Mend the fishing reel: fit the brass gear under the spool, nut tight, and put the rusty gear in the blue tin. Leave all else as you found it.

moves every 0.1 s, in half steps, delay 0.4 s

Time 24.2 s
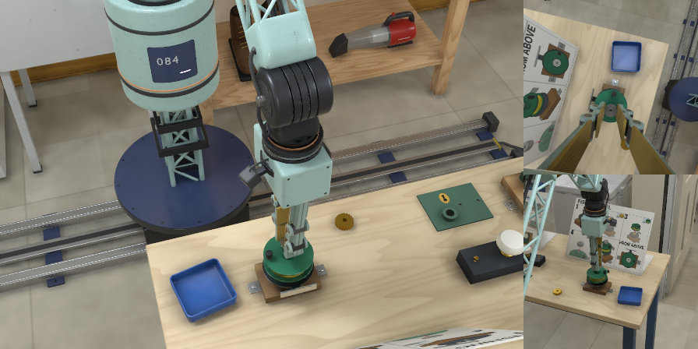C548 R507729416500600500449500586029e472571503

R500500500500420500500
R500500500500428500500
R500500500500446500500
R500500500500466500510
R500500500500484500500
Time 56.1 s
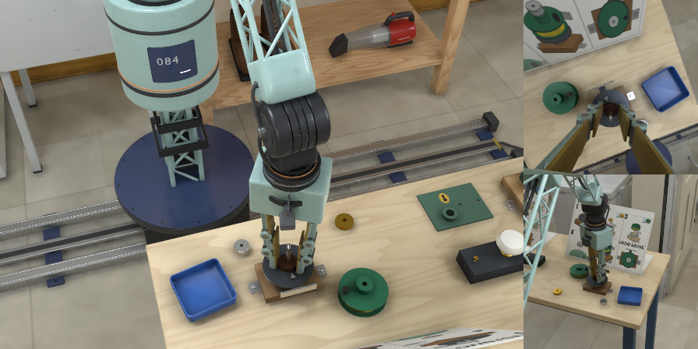C548 R507743417500600500403500523037e475578497

R500440500
R497434500
R490430498
R472444494
R452470491
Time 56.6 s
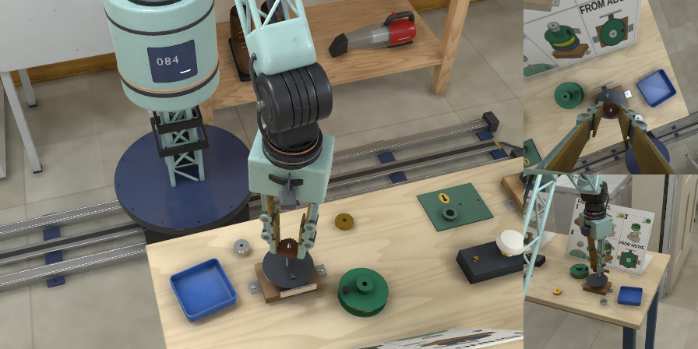C548 R507728416500600500403500523037e472570504

R427490488
R406498483
R397504480
R398512481
R413536484
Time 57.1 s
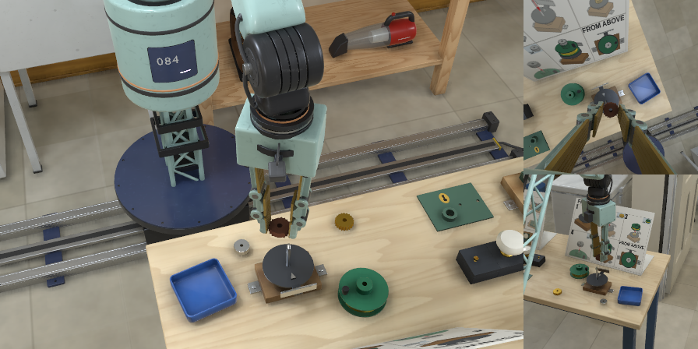C548 R499714415500600500403500523037e465564507

R429566488
R452590491
R470594495
R486586497
R494570500
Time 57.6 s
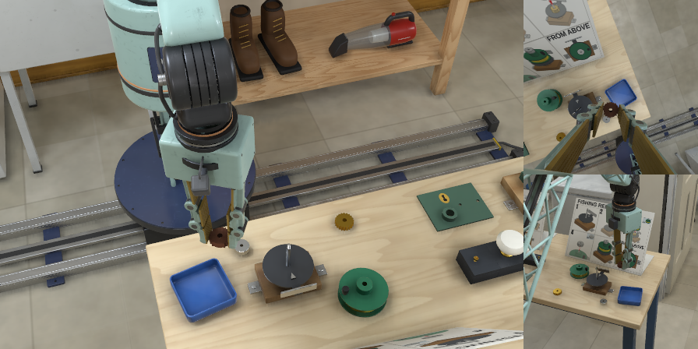C548 R474720411501600501403501523037e451566501

R500548500
R503530500
R501516501
hold
hold
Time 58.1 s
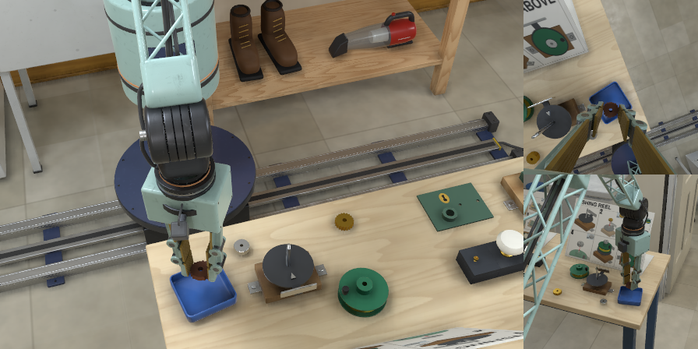C548 R467742409500600501403500523037e451576492

hold
R501516496
R502534493
R503540494
R501534499
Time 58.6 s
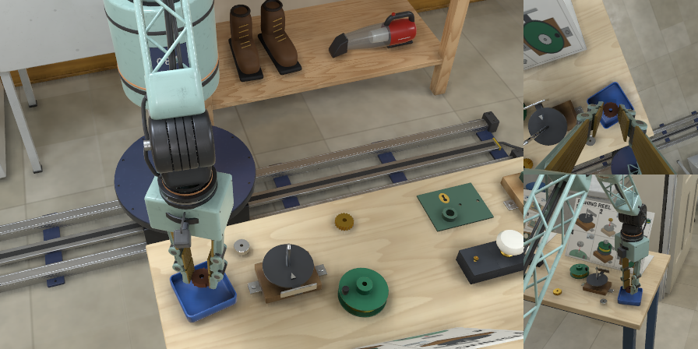C548 R468745409500600500403500523037e451577491

R500524500
R500518500
hold
R500502500
hold
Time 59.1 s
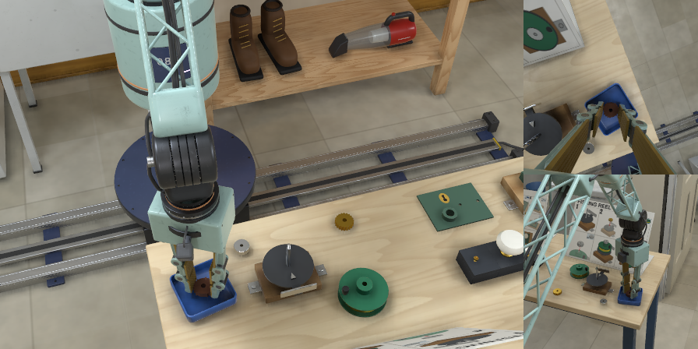C548 R468753408500600501403500523037e453583487

hold
R500500500500500500510
hold
hold
hold
R500488500
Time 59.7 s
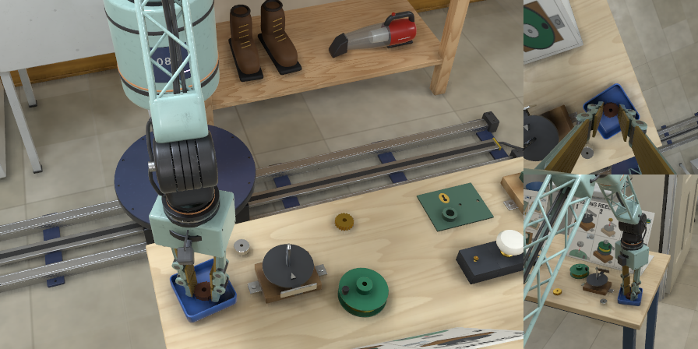C548 R468755408500600500403500523037e453583486

R500468500
R506442506500500500506
R518420513
R539416523
R560430536
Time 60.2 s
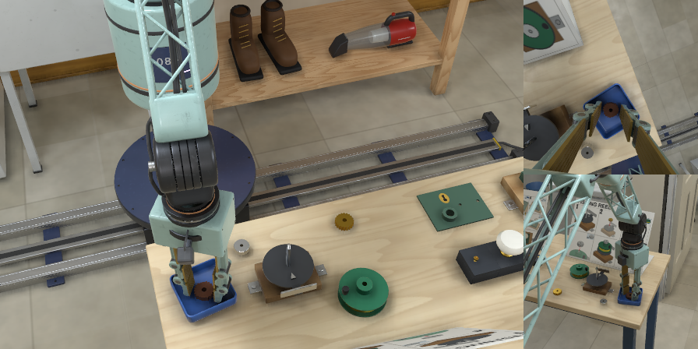C548 R468753408500600500403500523047e452581488

R577450545
R585466551
R588478554
R590488555
R590492555
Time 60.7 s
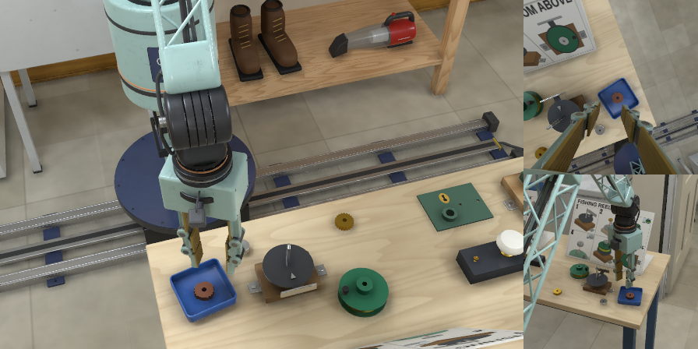C548 R478734415500600499403500523053e458568500

R591498557
R591504554
R591506554
R590512555
R588520554
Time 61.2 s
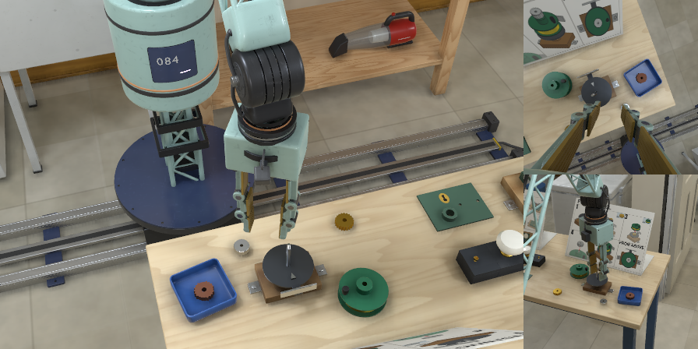C548 R502729429499600499403499523053e472564510

R584532549
R574544545
R555552533
R531550517
R511542506
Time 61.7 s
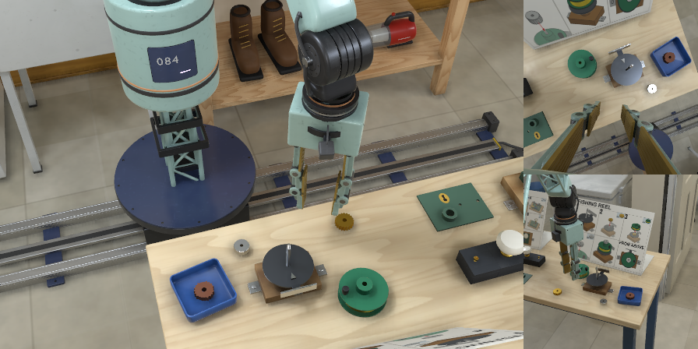C548 R527733444499600499403499523053e487565516

R501532501
R500520500
hold
hold
hold
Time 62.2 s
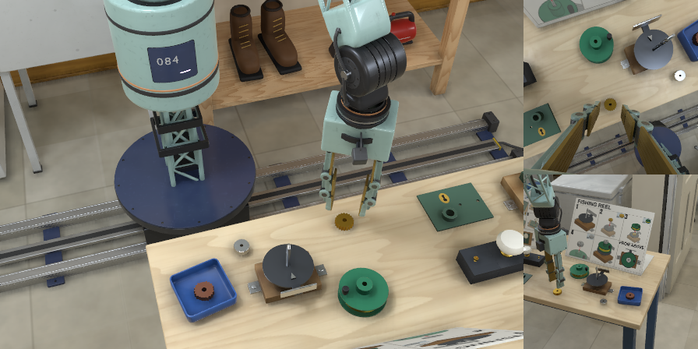C548 R537745450499600500403499523053e495572514

R499520499
R500540497
R500546497
R500534500
R500518500
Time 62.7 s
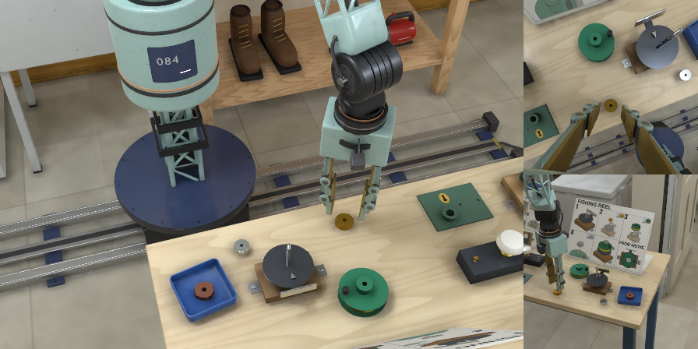C548 R537747450500600500403500523053e495573513

hold
hold
hold
hold
R500500500500500500477
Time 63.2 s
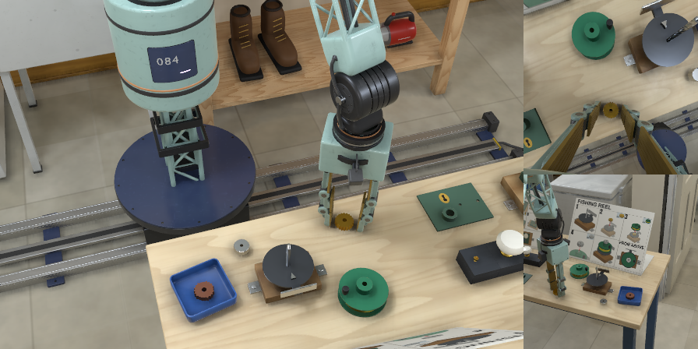C548 R537756450500600500403500523053e497578509

R500500500
hold
hold
hold
hold
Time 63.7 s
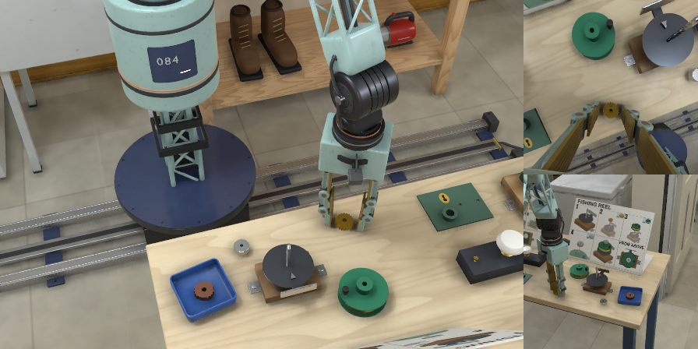C548 R537756450500600500403500523046e497578509

hold
R500500500500500500490
hold
hold
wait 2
R500480500
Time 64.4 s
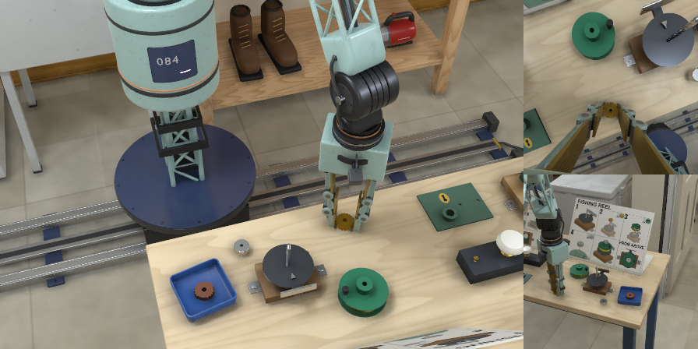C548 R537756450500600500403500523037e497578509

R499456499
R494430494
R489420486
R475414474
R465418461
R456434448
R447450440
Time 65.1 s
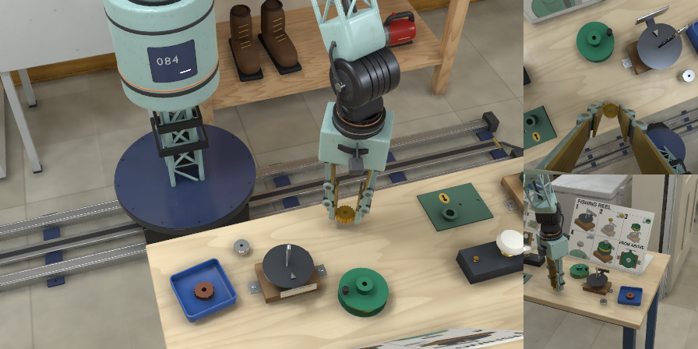C548 R536745449500600499403500523037e493570514

R440464430
R438476427
R437488430
R440494433
R451498444
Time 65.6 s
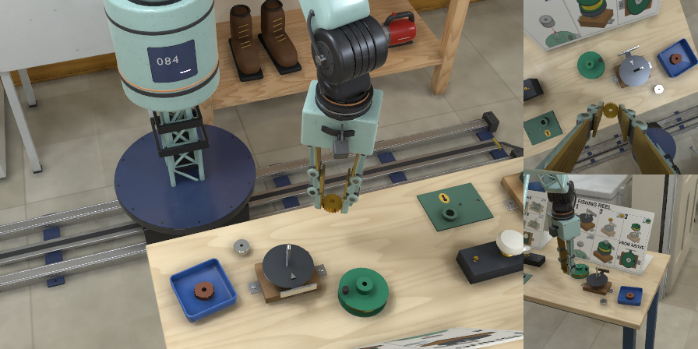C548 R525727436500600501403500523037e481565513

R463504456
R478510474
R487510487
R496506496
hold
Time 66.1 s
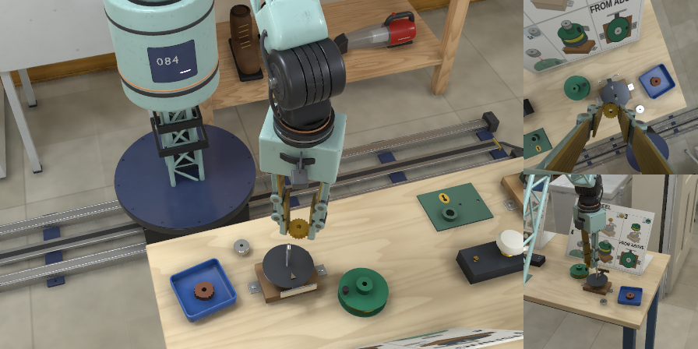C548 R510724419501600502403500523037e472569504

hold
hold
hold
R500504500
R500506500
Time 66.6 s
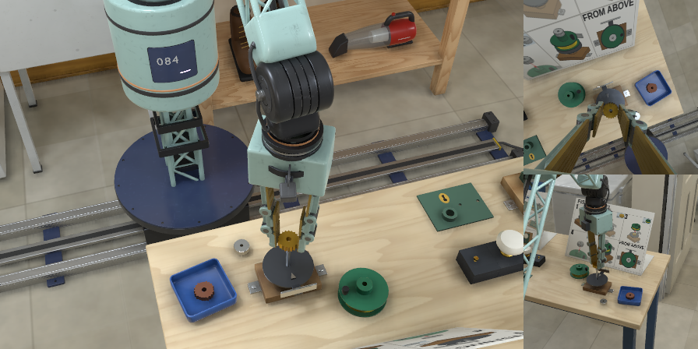C548 R507726416500600500403500523037e472570503

R500508500
R500508500
R500510500
R500510500
R500508500
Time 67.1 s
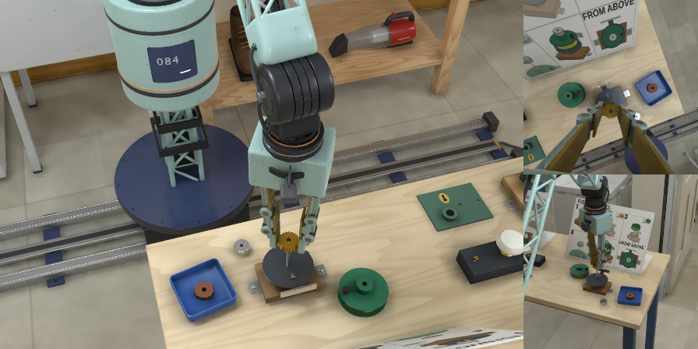C548 R507727416500600500403500523037e472571503

R500508500
R500506500
R500504500
R501504501
R501506501
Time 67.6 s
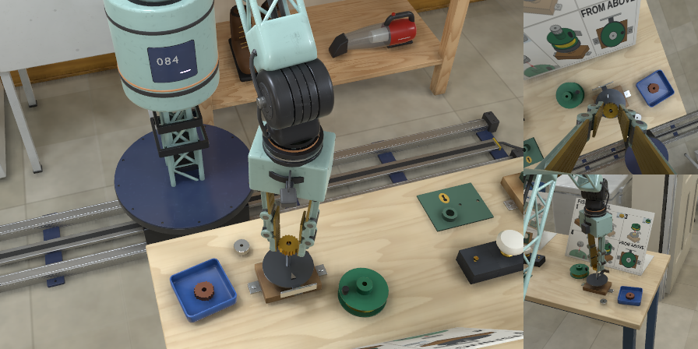C548 R507730416500600500403500523037e473572502

R500508500
R499508499
R500510500
R500510500
R500510500
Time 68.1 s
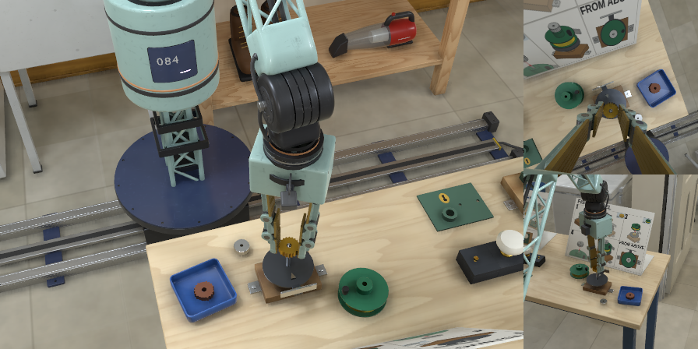C548 R507731416500600500403500523037e473573501

R500510500
R500510500
R499510501
R499510501
R500512500
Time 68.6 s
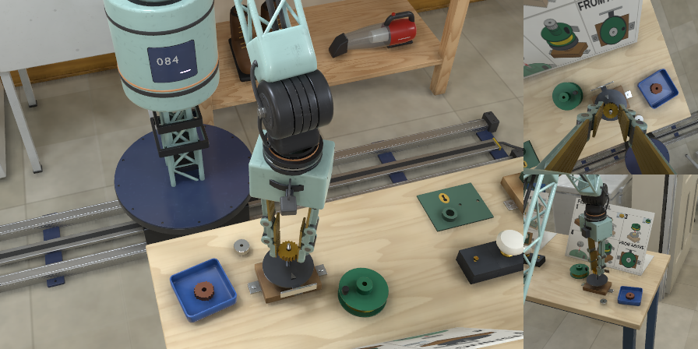C548 R507734416500600500403500523037e473574500

R500512500
R500512500
R500510500
R500510500
R500510500
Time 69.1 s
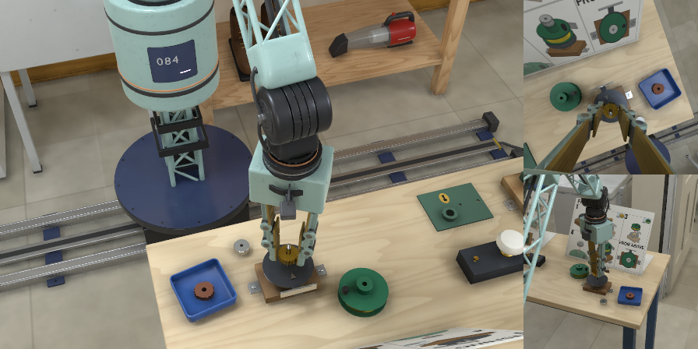C548 R507737416500600500403500523037e474576499

R500510500
R500510500
R500510500
R500510500
R500510500
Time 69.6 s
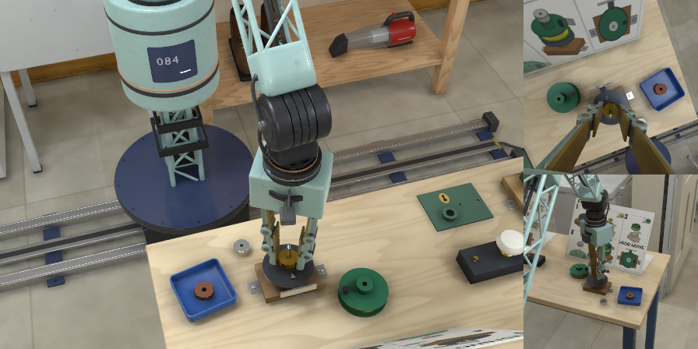C548 R507741416500600500403500523037e474577498

R500508500
R500506500
hold
hold
R500502500500500500510
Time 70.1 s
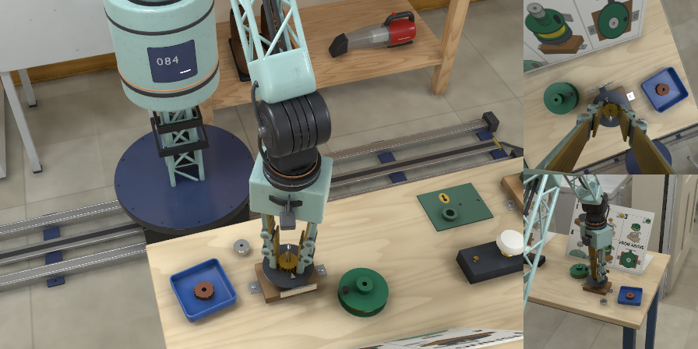C548 R507743416500600500403500523037e475579497

hold
hold
hold
R500494500
R500476500500502500500
R501450501500506500500
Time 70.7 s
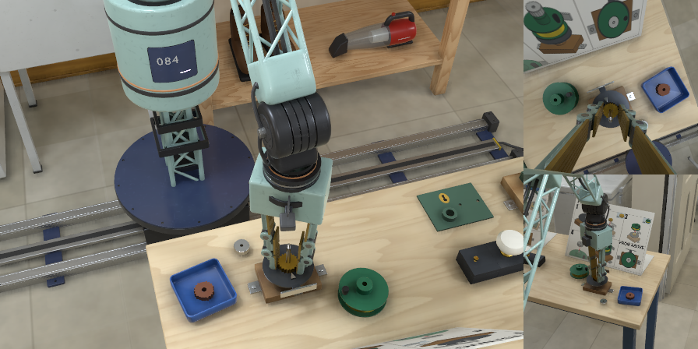C548 R507744416500600500403500523047e475579496

R506422500500514500500
R513406496500520500500
R527414493500524500500
R543436489503524500500
R567468483503524500500
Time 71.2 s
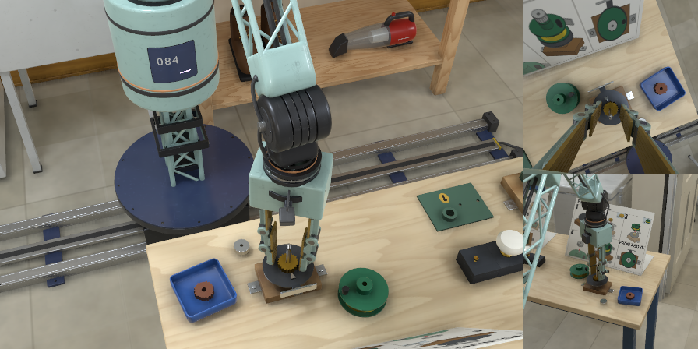C548 R507736416500600500404500526047e473574501

R587498477501524501500
R599522476500524500500
R599540476500522500500
R584560480499522499500
R568576484499524499500
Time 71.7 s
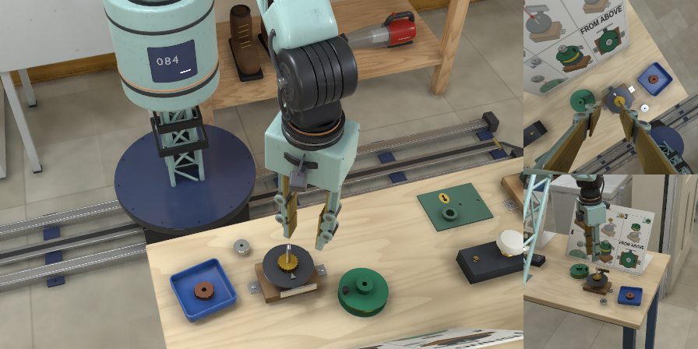C548 R519719413500600500412500547047e479573504

R538574491497522497500
R517562495497518497500
R504544499
R501532499497504497500
R500516503
